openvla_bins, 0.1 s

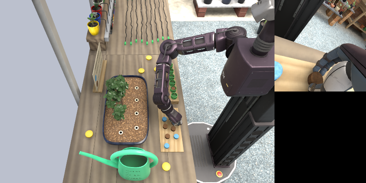R 209 169 1162, 0 59 81, 87 40 -30, 21, tips 12 21 104, 20 53 106, 5 56 105, -8 34 51, -18 34 46. Base. Camera 1060, -1 -60 -80

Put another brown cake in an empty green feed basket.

129 123 123 128 128 128 20 128 128 128 128 128 128 128 128 128 128 128 128 128 128 128 128 128 128
